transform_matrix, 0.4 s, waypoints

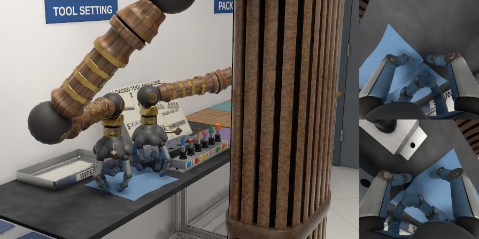R 470 -192 18, 0 -2 -100, 5 100 -2, 0, tips 0 -40 179, 51 0 178, 0 -26 113, -51 0 178. L 485 8 19, 1 3 -100, 5 100 3, 0, tips 0 40 179, 30 -1 179, 0 26 113, -30 0 179. Base. Camera -569 1227 648, 52 -82 -24, -84 -54 0
right matrix: -0.999 0.046 -0.003 0.470 0.046 0.999 -0.018 -0.192 0.003 -0.018 -1.000 0.018; gripper: 0.000; thumb: 0.000 -0.040 0.179; index: 0.051 0.000 0.178; middle: 0.000 -0.026 0.113; ring: -0.051 0.000 0.178
left matrix: -0.999 0.046 0.013 0.485 0.046 0.999 0.027 0.008 -0.011 0.027 -1.000 0.019; gripper: 0.000; thumb: 0.000 0.040 0.179; index: 0.030 -0.001 0.179; middle: 0.000 0.026 0.113; ring: -0.030 0.000 0.179
base: 0.000 0.000 0.000

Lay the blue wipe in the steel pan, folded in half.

right matrix: -0.999 0.046 -0.004 0.470 0.046 0.999 -0.018 -0.192 0.003 -0.018 -1.000 0.022; index: 0.054 0.000 0.179; ring: -0.055 0.000 0.179
left matrix: -0.999 0.046 0.012 0.485 0.046 0.999 0.027 0.008 -0.011 0.027 -1.000 0.017; ring: -0.030 0.000 0.178
